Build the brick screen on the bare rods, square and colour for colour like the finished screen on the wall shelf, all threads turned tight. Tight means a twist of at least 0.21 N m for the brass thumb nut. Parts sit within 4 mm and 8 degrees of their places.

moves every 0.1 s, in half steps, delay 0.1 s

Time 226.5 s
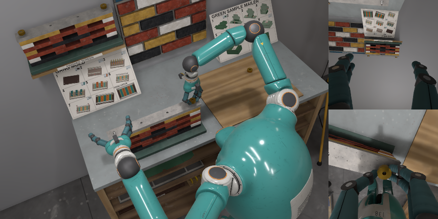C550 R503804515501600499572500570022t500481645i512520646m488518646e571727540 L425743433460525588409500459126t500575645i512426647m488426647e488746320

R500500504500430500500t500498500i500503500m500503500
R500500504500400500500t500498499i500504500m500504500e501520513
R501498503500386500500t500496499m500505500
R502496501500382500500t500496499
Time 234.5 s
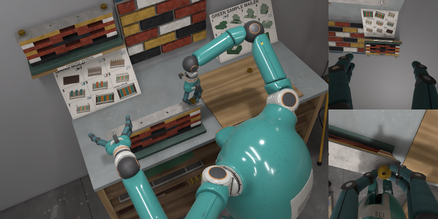C550 R504804515501600499573500569020t500481645i512520646m488517646e571727541 L425743433460525588409500459126t500575645i512426647m488426647e488746320

R500498504500466500500t500498500i500503500m500503500
R498500504500430500500t500498499i500504499m500504499
R499500502500398500500t500496499i500504500m500506500e501520513
R500500500500384500500t500496499m500506500
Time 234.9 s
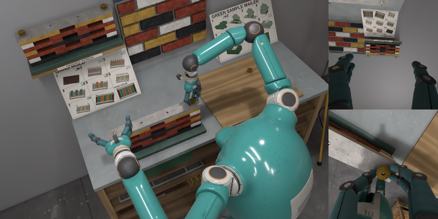C550 R503804516501600499551500586028t500477646i512523646m488521646e571729542 L425743433460525588409500459126t500575645i512426647m488426647e488746320

R501500498500382500500t500496500m500504500
R501502498500382500500t500498500m500502500e499522513
R500500500500382500500t500500501
R500498500500382500500
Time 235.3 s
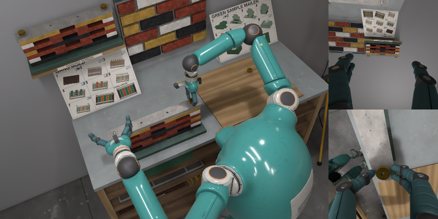C550 R504804516501600499467501594036t500472645i512525647m488526646e571734545 L425743433460525588409500459126t500575645i512426647m488426647e488746320

R500500500500382500500t500501500e498520510
R500500500500382500500
R500500500500382500500
R500502500500384500500e497518507
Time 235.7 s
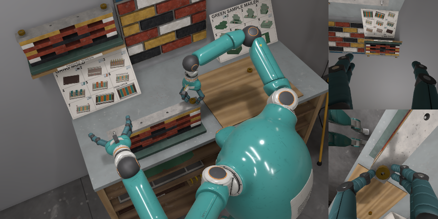C550 R503804516501600499406501535035t500473645i512525647m488526646e571739547 L425743433460525588409500459126t500575645i512426647m488426647e488746320

R500502500501384498500
R501500498502382501500
R500500500500382500500e498518506
R500500500500382500500
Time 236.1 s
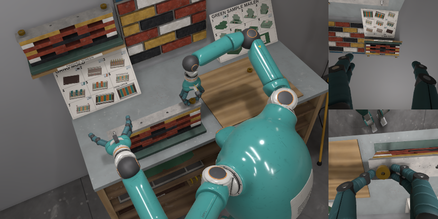C550 R504804516501600499413500452035t500473645i512525647m488526646e570743549 L425743433460525588409500459126t500575645i512426647m488426647e488746320

R498500499500382500500
R501502498501382498500e493518506
R500500500500382500500
R500500500500382500500
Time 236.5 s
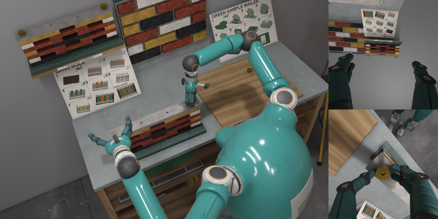C550 R504804516501600499481499402035t500473645i512525647m488526646e569747550 L425743433460525588409500459126t500575645i512426647m488426647e488746320

R500500500502380501500e497514503
R500500500500380500500
R501500498500382500500
R500502500500382500500e495516502
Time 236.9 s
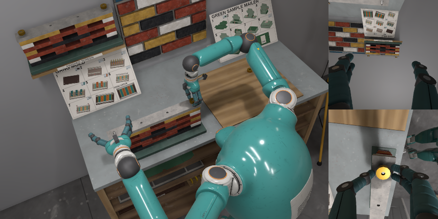C550 R504804516501600499563498423035t500473645i512525647m488526646e569751551 L425743433460525588409500459126t500575645i512426647m488426647e488746320

R498500499500382500500
R500498500500384500500
R500502500500392500500e497512503
R500500500502430501500
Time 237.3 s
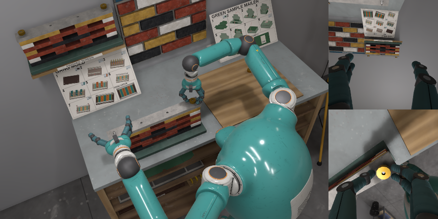C550 R503804516501600498600499498035t500473645i512525647m488526646e567755552 L425743433460525588409500459126t500575645i512426647m488426647e488746320

R500500500502474501500
R500498500500496500500
hold
Rt500504500i500496500m500496500
